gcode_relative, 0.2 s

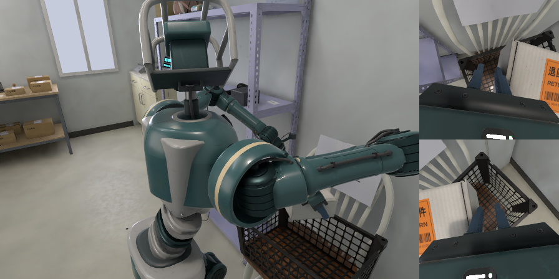R 422 -156 825, 46 -26 -85, -46 -89 3, 26. L 544 89 829, 49 -24 -84, -45 -89 0, 26. Base. Camera -257 -555 1406, 48 79 -40, 85 -53 -3

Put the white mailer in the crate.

T1 G91 G1 X27.6 Y-13.8 Z-10.7 A0.5 B0.1 C8.2 S30.2
T2 G91 G1 X-7.0 Y-0.9 Z-10.7 A0.0 B0.1 C8.3 S30.0
